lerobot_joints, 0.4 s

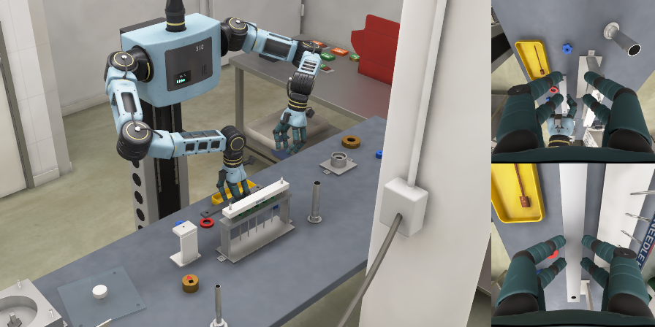R joints 64 31 -90 103 -116 81 -104, 406 -74 113, 0 0 -100, 100 -4 0, 19, tips 19 -17 130, 19 18 130, -19 18 130, -19 -17 130. L joints 65 49 -69 109 -97 84 55, 448 131 240, -1 -26 -97, 100 -2 0, 28, tips 19 22 131, 19 -22 131, -19 -22 131, -19 23 131. Torso joints 814. Base. Camera 1634 -1195 1269, -61 59 -52, 69 72 0
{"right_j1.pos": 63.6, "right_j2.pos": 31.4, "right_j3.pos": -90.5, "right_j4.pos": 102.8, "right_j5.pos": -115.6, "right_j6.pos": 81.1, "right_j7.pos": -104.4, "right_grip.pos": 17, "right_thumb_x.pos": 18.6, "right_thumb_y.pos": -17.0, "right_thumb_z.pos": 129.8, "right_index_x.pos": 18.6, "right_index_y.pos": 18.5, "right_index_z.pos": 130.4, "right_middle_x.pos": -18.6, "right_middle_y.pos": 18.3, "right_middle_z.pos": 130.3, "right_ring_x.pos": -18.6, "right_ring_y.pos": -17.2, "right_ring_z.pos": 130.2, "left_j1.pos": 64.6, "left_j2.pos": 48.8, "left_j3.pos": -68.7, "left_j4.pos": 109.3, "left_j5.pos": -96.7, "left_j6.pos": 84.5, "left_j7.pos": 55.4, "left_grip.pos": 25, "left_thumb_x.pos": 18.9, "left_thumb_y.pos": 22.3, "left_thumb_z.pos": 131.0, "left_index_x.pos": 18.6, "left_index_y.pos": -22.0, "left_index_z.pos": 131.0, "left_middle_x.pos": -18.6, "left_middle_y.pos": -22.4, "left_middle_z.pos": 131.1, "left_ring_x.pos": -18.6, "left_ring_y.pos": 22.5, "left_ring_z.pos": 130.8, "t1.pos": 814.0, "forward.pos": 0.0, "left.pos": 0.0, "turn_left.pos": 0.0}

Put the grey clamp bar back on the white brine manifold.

{"right_j1.pos": 74.7, "right_j2.pos": 31.3, "right_j3.pos": -81.5, "right_j4.pos": 104.2, "right_j5.pos": -102.7, "right_j6.pos": 93.2, "right_j7.pos": -105.4, "right_grip.pos": 4, "right_thumb_x.pos": 18.6, "right_thumb_y.pos": 7.1, "right_thumb_z.pos": 118.0, "right_index_x.pos": 18.6, "right_index_y.pos": -17.1, "right_index_z.pos": 109.6, "right_middle_x.pos": -18.6, "right_middle_y.pos": -17.0, "right_middle_z.pos": 109.8, "right_ring_x.pos": -18.6, "right_ring_y.pos": 17.9, "right_ring_z.pos": 109.5, "left_j1.pos": 64.6, "left_j2.pos": 48.8, "left_j3.pos": -68.7, "left_j4.pos": 109.2, "left_j5.pos": -96.7, "left_j6.pos": 84.4, "left_j7.pos": 55.4, "left_grip.pos": 25, "left_thumb_x.pos": 18.1, "left_thumb_y.pos": 22.7, "left_thumb_z.pos": 131.1, "left_index_x.pos": 18.6, "left_index_y.pos": -22.3, "left_index_z.pos": 130.8, "left_middle_x.pos": -18.6, "left_middle_y.pos": -22.7, "left_middle_z.pos": 131.8, "left_ring_x.pos": -18.6, "left_ring_y.pos": 22.9, "left_ring_z.pos": 130.6, "t1.pos": 814.1, "forward.pos": -0.1, "left.pos": 0.0, "turn_left.pos": 0.0}
